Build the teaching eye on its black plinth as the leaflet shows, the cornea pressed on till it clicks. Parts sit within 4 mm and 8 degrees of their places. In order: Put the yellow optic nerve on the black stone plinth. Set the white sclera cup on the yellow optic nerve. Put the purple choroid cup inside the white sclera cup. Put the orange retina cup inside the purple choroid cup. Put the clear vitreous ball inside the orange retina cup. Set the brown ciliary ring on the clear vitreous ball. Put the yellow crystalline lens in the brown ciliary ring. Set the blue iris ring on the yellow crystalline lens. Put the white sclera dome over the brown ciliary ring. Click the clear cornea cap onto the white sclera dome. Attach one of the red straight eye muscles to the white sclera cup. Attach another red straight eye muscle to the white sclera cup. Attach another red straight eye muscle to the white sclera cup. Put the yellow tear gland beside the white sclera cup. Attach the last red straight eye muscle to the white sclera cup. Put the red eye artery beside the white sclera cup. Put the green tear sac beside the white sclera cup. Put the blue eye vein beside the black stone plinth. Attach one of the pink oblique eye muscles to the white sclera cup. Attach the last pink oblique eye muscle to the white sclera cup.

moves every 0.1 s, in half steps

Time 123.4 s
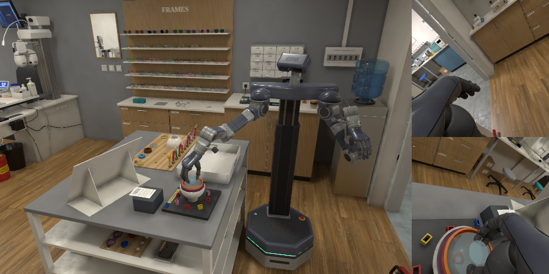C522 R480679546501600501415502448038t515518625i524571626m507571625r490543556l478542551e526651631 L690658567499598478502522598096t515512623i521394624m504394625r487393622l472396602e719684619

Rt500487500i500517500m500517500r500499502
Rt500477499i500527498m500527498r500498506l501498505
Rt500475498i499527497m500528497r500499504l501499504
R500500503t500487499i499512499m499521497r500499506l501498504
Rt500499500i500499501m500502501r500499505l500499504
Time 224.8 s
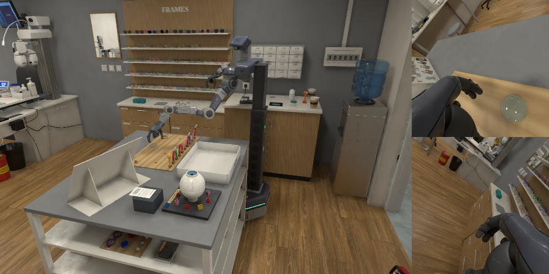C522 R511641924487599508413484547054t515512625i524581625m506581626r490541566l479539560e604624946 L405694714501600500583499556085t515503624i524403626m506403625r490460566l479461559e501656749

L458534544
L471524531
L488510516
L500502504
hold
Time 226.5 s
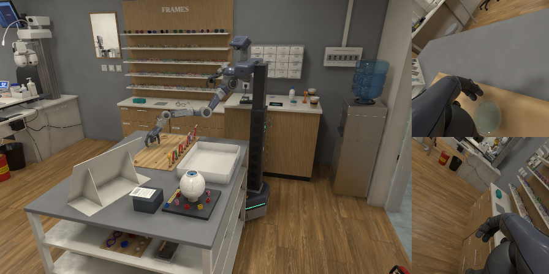C522 R511641924486599508413485547054t515512625i524581625m506581626r490541566l479539560e604624946 L399706720499600500583500556075t515498624i524408626m506409625r490460566l479461559e498655752

L503516499t500496500i500504500m500505500
L502504501t500496500i500504500m500505500
Lt500496500i500504500m500505500
Lt500496500i500504500m500505500
Lt500496500i500504500m500505500
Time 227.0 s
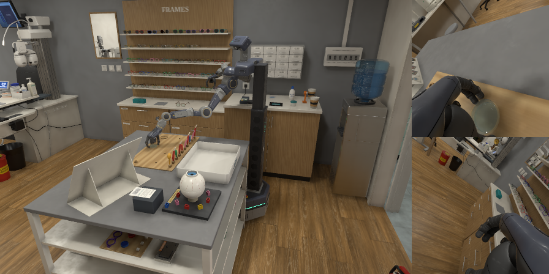C522 R511641924487599508413485547054t515512625i524581625m506581626r490541566l479539560e604624946 L399708720499600500583500556062t515492624i524414626m506417625r490460566l479461559e498655752

Lt500496500i500504500m500505500
Lt500496500i500504500m500505500
Lt500496500i500504500m500505500
Lt500501500i500505500m500499500
Li500505500m500499500
Li500505500
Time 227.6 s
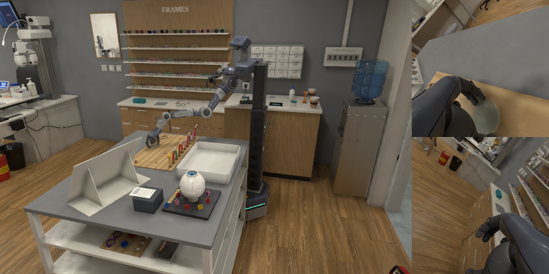C522 R511641924487599508413485547054t515512625i524581625m506581626r490541566l479539560e604624946 L399708720499600500583500556055t515490625i524420626m506420625r490460566l479461559e498655752

Lt500495500i500501500m500503500
Lt501485499i500504499m500507499r500500498l500499498
Lt501477497i499508499m500510498r500500497l501500497
Lt501477496i499510498m500510497l501500497
Lt501477496i499513498m500512497r500500497l501500497
Lr500500497
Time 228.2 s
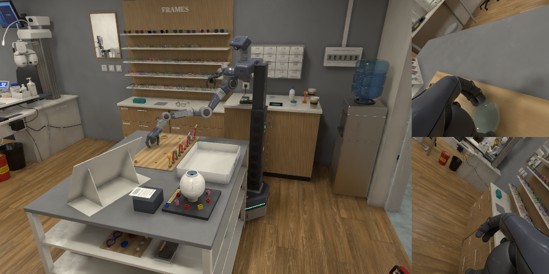C522 R511641924487599508413485547054t515512625i524581625m506581626r490541566l479539560e604624946 L399708720499600500583500556051t515487624i524421625m506421625r490460563l479461557e498655752

L503496499r500500497l500500498
L504480497500498500500r500500497l500500498e500496491
L509462495500496500500
L527454482500490500500t502477496r500499497l500499498
L545454469500484500500
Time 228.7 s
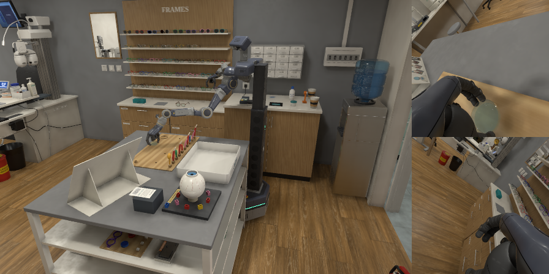C522 R511641924487599508413485547054t515512625i524581625m506581626r490541566l479539560e604624946 L401701719499600500580501559051t515488624i524422625m506422625r490460559l479460553e500656751

L560452456500478500500
L570450450501474498500r499499498l500499499
L574452445501472498500
L574452445501470498500
L577452444501470498500r500498499l500499499
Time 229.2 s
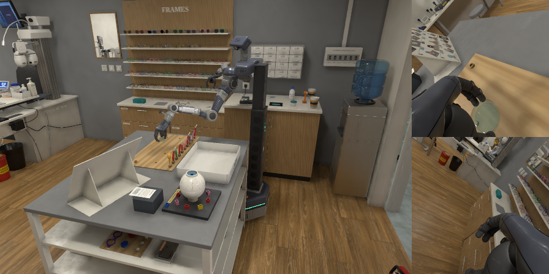C522 R511641924487599508413485547054t515512625i524581625m506581626r490541566l479539560e604624946 L419688705499600500564500577051t515488624i524422625m506422625r490458556l478459551e508661748

L577454444500472500500
L577456444500472500500e520502483
L577456444501470498500e517498479
L578456442501470498500
L575456443501470498500
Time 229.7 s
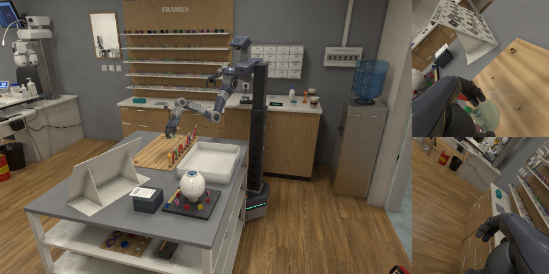C522 R511641924487599508413485547054t515512625i524581625m506581626r490541566l479539560e604624946 L440676690499600500540500592051t515488624i524422625m506422625r490457556l478458551e513662744

L573458447501472498500t503477496i498513498
L570460450498474499500
L556468459498478499500
L538478472501486498500
L521488486500492500500
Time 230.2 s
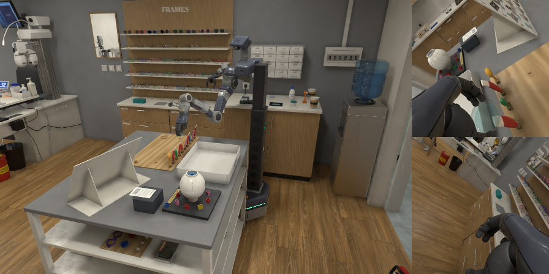C522 R511641924486599508413484547054t515512625i524581625m506581626r490541566l479539560e604624946 L456667678500600500519500598051t516488624i524422625m506422625r490457556l478458551e515660740

hold
hold
hold
B498500499
B491499496
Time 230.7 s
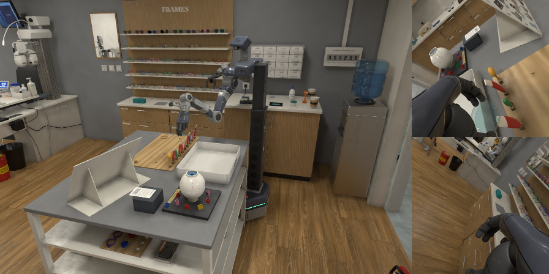C522 R511641924487599508413485547054t515512625i524581625m506581626r490541566l479539560e604624946 L456667677500600500518500598051t516488624i524422625m506422625r490457556l478458551e515660740

L504498500 B481499492
Lt501477496 B472499488
B463498485
B454497481
B447497478
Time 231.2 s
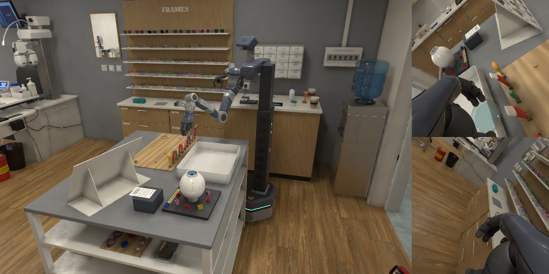C522 R529641922487599508415485550054t515512625i524581625m506581626r490541566l479539560e627624939 L464667678499600500522500598051t516488624i524422625m506422625r490457556l478458551e527660737

B442498475
B438498474
B435497472
Lt500477496 B433497471
B432497471
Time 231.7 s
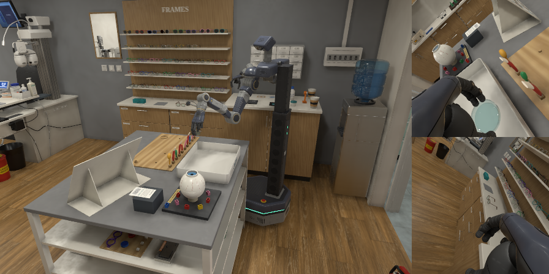C522 R576641914488599510421485560054t515512625i524581625m506581626r490541566l479539560e670624922 L484667678500600500533500595051t516488624i524422625m506422625r490457556l478458551e551660731

B433497472
B436497473
B440498475
B446498477
B452498480
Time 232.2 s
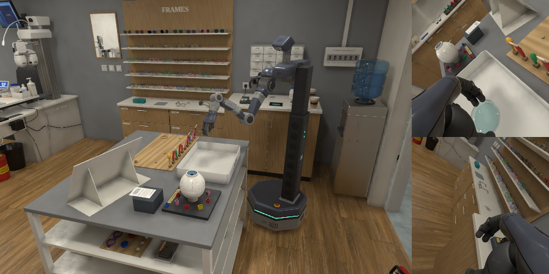C522 R617641901489599511428484567054t515512625i524581625m506581626r490541566l479539560e712624900 L502667676499600500542500591051t515488624i524422625m506422625r490457556l478458551e574660722

B460498483
B468498487
B478498490
B487499494
B495501498
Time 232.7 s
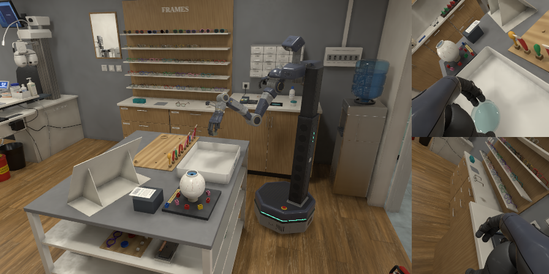C522 R636641894489599511431484570054t515512625i524581625m506581626r490541566l479539560e730624889 L511667675499600500546500589051t515488624i524422625m506422625r490457556l478458551e584660718

B497506498
B494514496
B490523493
B486531491
B482538488
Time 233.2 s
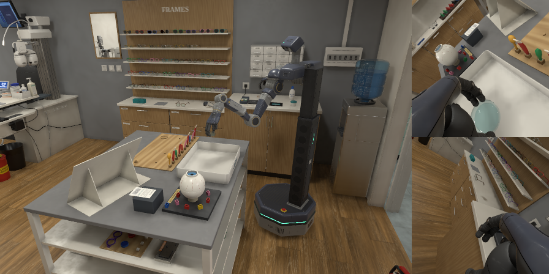C522 R635641886489599511432485572054t515512625i524581625m506581626r490541566l479539560e730624878 L506666669499600500548500588051t515488624i524422625m506422625r490457556l478458551e580660710

B479544486
B477550484
B475554483
B474558481
B473561480
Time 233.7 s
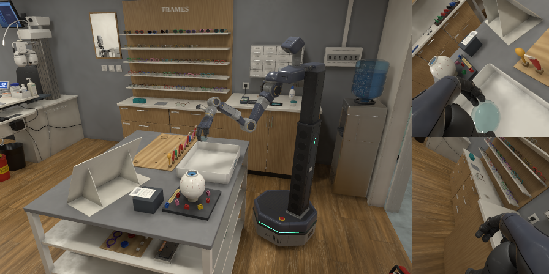C522 R634641858490599512437485576054t515512625i524581625m506581626r490541566l479539560e728624845 L491667650499600500553500585051t515488624i524422625m506422625r490457556l478458551e568660686

B472562480
B471562481
B471561481
B473560481
B475557482
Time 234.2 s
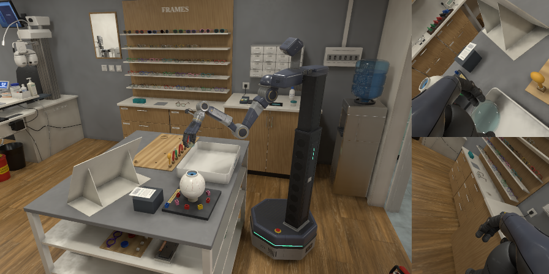C522 R630641825491599513443484580054t515512625i524581625m506581626r490541566l479539560e723624805 L472667628500600500559500580051t515488624i524422625m506422625r490457556l478458551e552660658

B476552483
B478546485
B481541487
B485534489
B488526492
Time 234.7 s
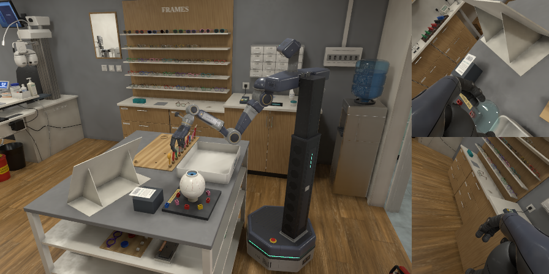C522 R625641801492599514447484583054t515512625i524581625m506581626r490541566l479539560e717624776 L457667613500600501564500577051t515488624i524422625m506422625r490457556l478458551e538660640

Lt502477496 B491518494
B495510497
hold
hold
hold
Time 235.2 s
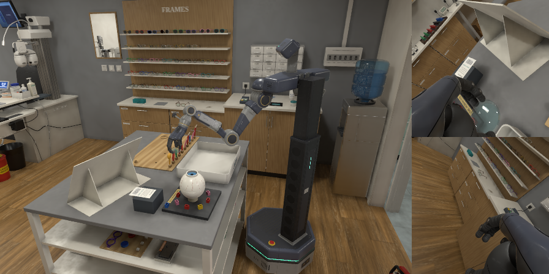C522 R624641797492599513448485584054t515512625i524581625m506581626r490541566l479539560e716624770 L454667611500600500565500576051t515488624i524422625m506422625r490457556l478458551e535660635

hold
hold
hold
hold
hold
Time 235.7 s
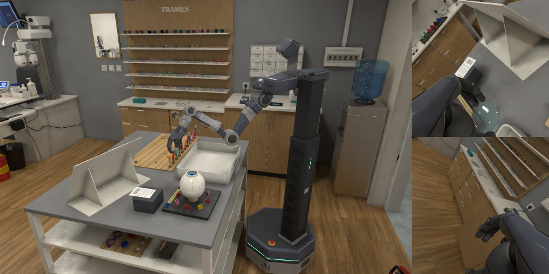C522 R624641796492599513448484584054t515512625i524581625m506581626r490541566l479539560e716624770 L453667610500600500565500576051t515488624i524422625m506422625r490457556l478458551e535660635

hold
L511494479500494500500
L519492457500486500500
L528488434500478500500
L535486420500472500500
